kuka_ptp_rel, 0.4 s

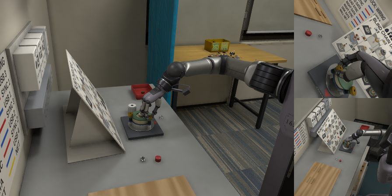R joints 109 116 74 123 -107 -53 15, 391 -407 72, 11 -1 -99, 99 -7 11, 10, tips 12 28 104, 20 51 105, 5 50 105, -8 35 49. Torso joints 658. Base. Camera 872 263 546, -51 -74 -43, -83 56 4

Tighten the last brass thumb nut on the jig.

PTP_REL {A1 0.36, A2 -14.15, A3 -4.16, A4 4.14, A5 -20.29, A6 -31.04, A7 54.12}
GRIP(0.0)
SET_ring({ring_x 0.0, ring_y 0.8, ring_z -1.6})
